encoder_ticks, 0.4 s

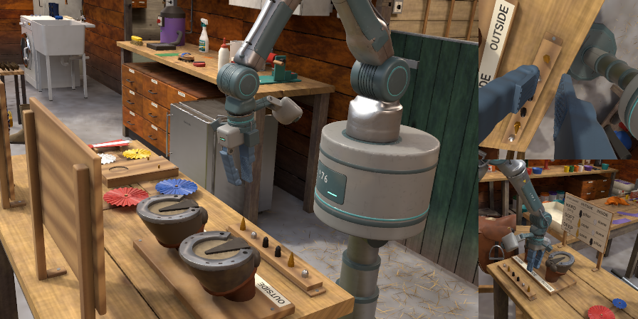R joints -12 33 114 -2 43 -95, 476 84 144, -16 -6 -98, -94 -30 17, 24. Torso joints 341. Base. Camera 1004 1180 622, -40 -85 -34, -91 40 5
1917,2428,3343,2024,2532,971,24,341,0,0,2048

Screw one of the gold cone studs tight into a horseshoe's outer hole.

1888,2522,3328,1949,2463,820,24,341,0,0,2048
